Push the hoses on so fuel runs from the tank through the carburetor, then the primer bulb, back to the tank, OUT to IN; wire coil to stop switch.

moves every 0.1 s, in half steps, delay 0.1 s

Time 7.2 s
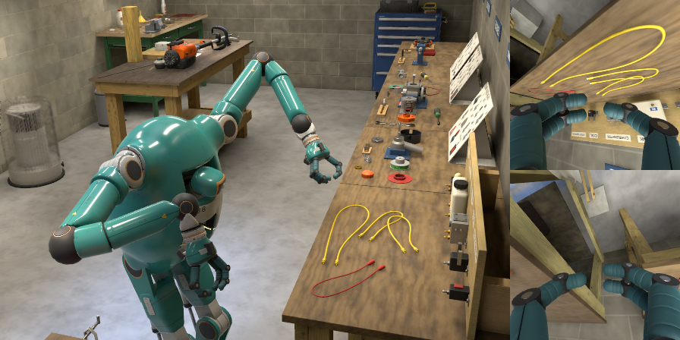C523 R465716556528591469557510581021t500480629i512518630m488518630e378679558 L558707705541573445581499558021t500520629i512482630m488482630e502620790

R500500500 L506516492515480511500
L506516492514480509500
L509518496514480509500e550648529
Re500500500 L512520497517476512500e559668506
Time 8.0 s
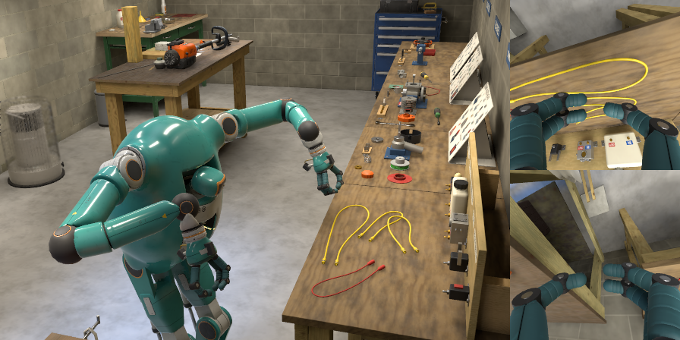C523 R465716556528591469557510581021t500480629i512518630m488518630e378679558 L562715702540590480557492582021t500520629i512482630m488482630e524665789

hold
L500502500502498500500
L500500500
hold
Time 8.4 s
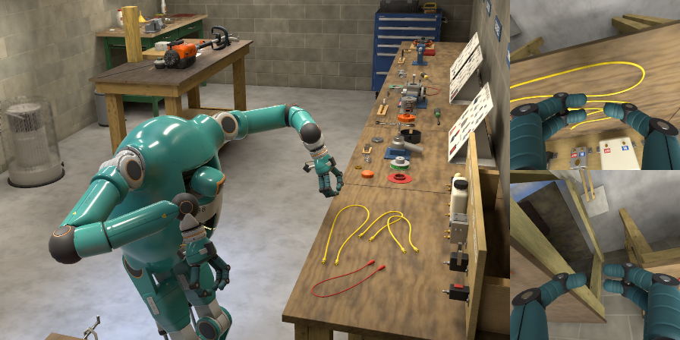C523 R465716557528591469557510581021t500480629i512518630m488518630e378678558 L562716702540591486554490584021t500520629i512482630m488482630e527669784

B502501501
B508504504
B517508509
B527513515
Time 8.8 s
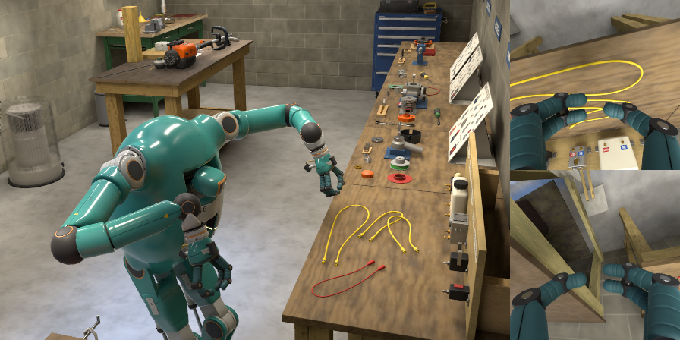C523 R468716557529591469556510582021t500480629i512518630m488518630e380679558 L564716703540590486553490584021t500520629i512482630m488482630e529669784

B537518520
B545522524
B551525527
B555527530
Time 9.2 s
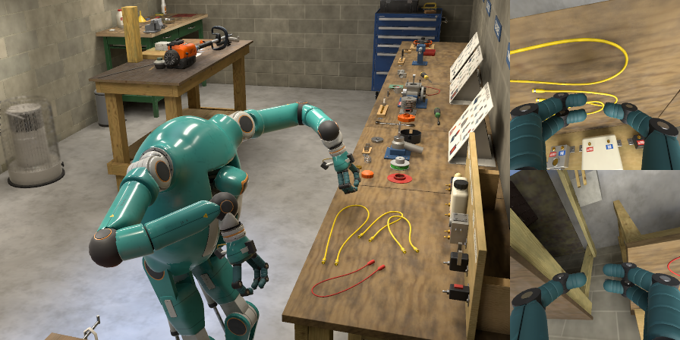C523 R496716557531591471551510585021t500480629i512518630m488518630e404679553 L582716709541591489547490588021t500520629i512482630m488482630e540669788

B558529532
B558529532
B557529531
B555527529
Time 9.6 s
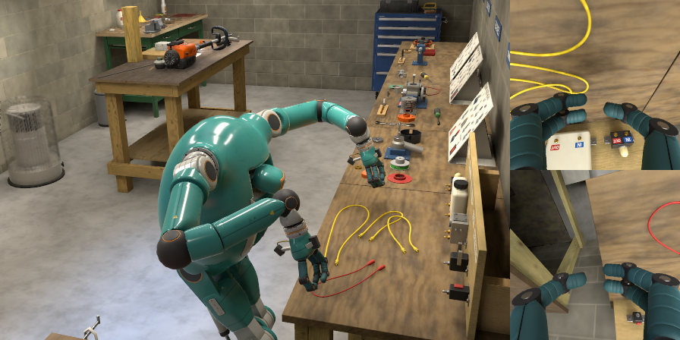C523 R537716562533591474542510590021t500480629i512518630m488518630e445679549 L608716722542591493539490592021t500520629i512482630m488482630e558669796

B550525527
B544522524
B537518520
B528513516
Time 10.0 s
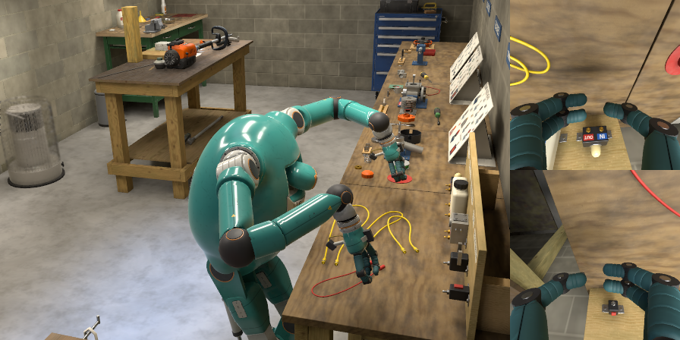C523 R571716569535591477535510593021t500480629i512518630m488518630e482679549 L629717734542591496531490594021t500520629i512482630m488482630e573669804

B518508511
B508504505
hold
hold
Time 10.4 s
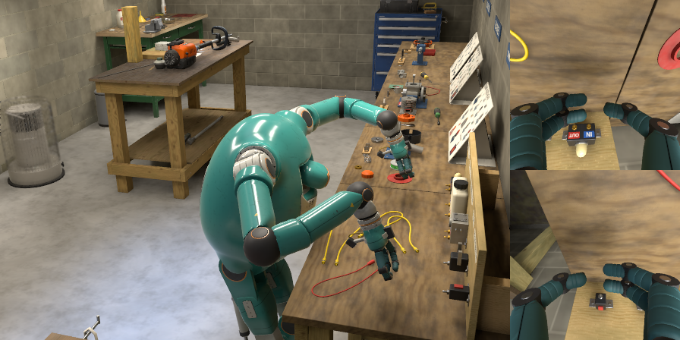C523 R582716572536591478533510594021t500480629i512518630m488518630e497679549 L635717738542591497529490595021t500520629i512482630m488482630e579669808

hold
hold
hold
hold
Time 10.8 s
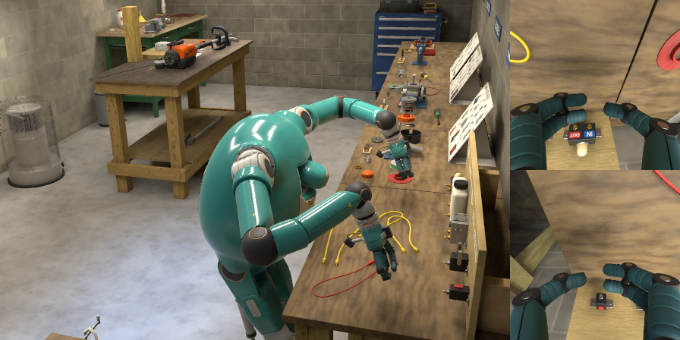C523 R581716572536591478533510594021t500480629i512518630m488518630e496679549 L635716738542591497529490595021t500520629i512482630m488482630e579669808

hold
E495504
E475521
E448544
E428560
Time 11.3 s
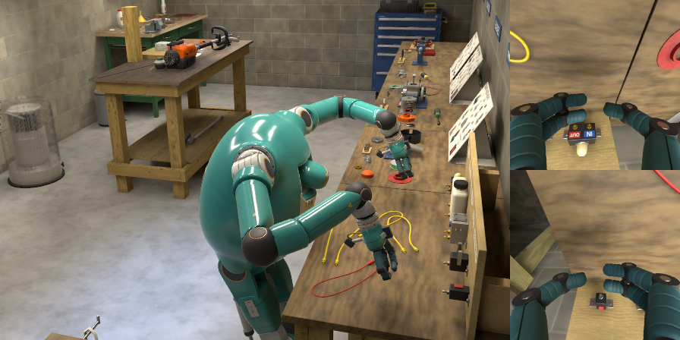C523 R581716572536591478533510594021t500480629i512518630m488518630e496679549 L635716738542591497529490595021t500520629i512482630m488482630e579669808

E428560
E449542
hold
hold
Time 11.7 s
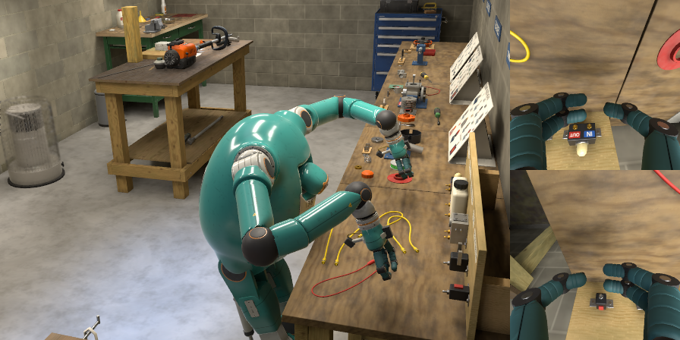C523 R581716572536591478533510594021t500480629i512518630m488518630e496679549 L635716738542591497529490595021t500520629i512482630m488482630e579669808

hold
hold
hold
hold
L498502486500504500500
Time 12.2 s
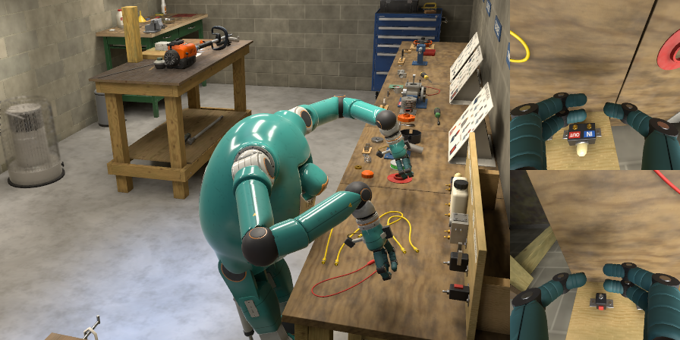C523 R581716572536591478533510594021t500480629i512518630m488518630e496679549 L635716738542591497529490595021t500520629i512482630m488482630e579669808

L495504470500510500500
L492506444501520497500
L488506418501528496500
L485510400503532495500
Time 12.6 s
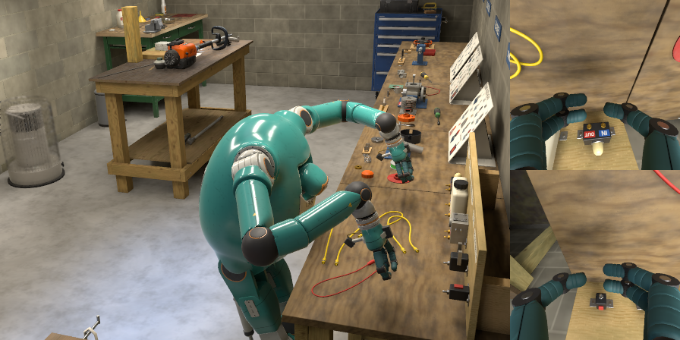C523 R581716572536591478533510594021t500480629i512518630m488518630e496679549 L633717729543590493539489591021t500520629i512482630m488482630e582673804

L483510396504534492500
L482510392501536491500
L482510392501536491500
L484512392502536493500
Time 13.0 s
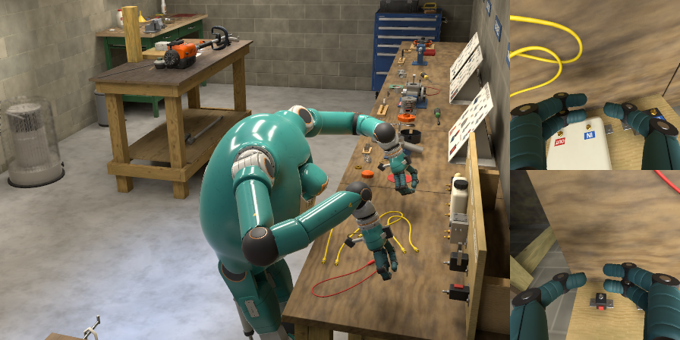C523 R581716572536591478533510594021t500480629i512518630m488518630e496679549 L629719705545588483561485578021t500520629i512482630m488482630e593682790

L484510392503536495500
L484510392506536500500
L484510392510536505500
L486510391513536513500
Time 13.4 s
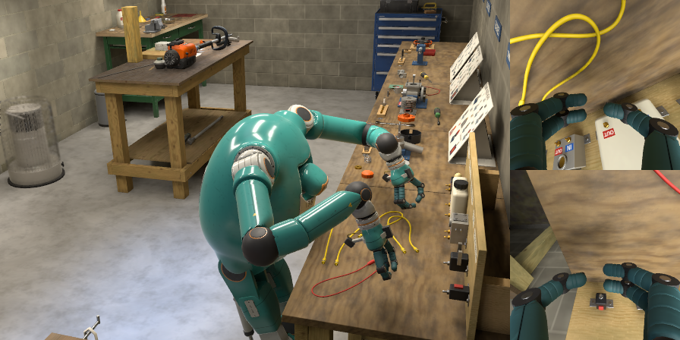C523 R581716572536591478533510594021t500480629i512518630m488518630e496679549 L626721681540588475579480558021t500520629i512482630m488482630e602688772

L488512390519536519500
L489524394526536527500
L490536402531534532500
L492544423533530531500
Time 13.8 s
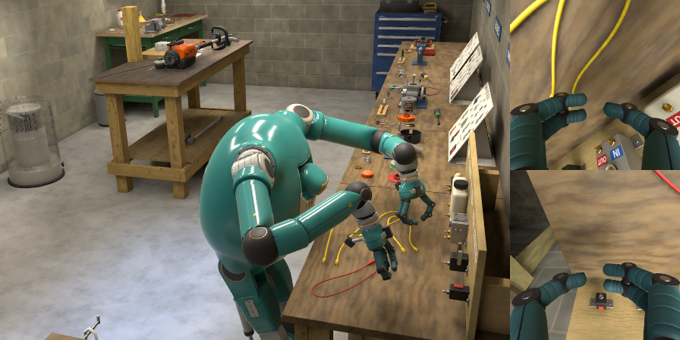C523 R581716572536591478533510594021t500480629i512518630m488518630e496679549 L623726658518597483594488531021t500520629i512482630m488482630e609686745

L494544443530524528500
L497538463518514517500
L498528480506506506500
L499514492
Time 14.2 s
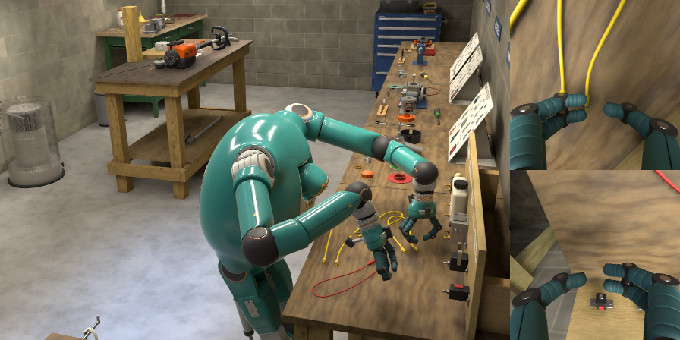C523 R581716572536591478533510594021t500480629i512518630m488518630e496679549 L620735647499600500599501515021t500520629i512482630m488482630e606683721

hold
hold
hold
hold
L496508495
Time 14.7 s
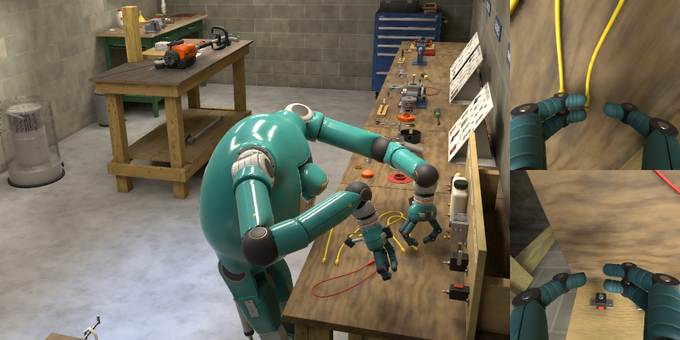C523 R581716572536591478533510594021t500480629i512518630m488518630e496679549 L620736646499600500599501515021t500520629i512482630m488482630e606684720

L493518490500502500500
L489526487502504499500
L489528487499504498500
L493524490
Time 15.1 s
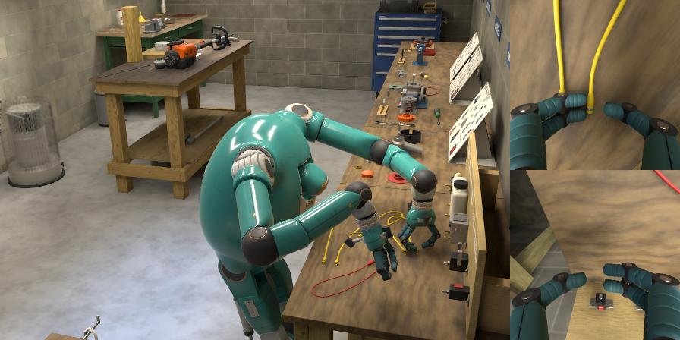C523 R581716572536591478533510594021t500480629i512518630m488518630e496679549 L619740644500600500599500513021t500520629i512482630m488482630e605685718

L496518495500502500500
L501522497
L502526499
L502530499i500496503
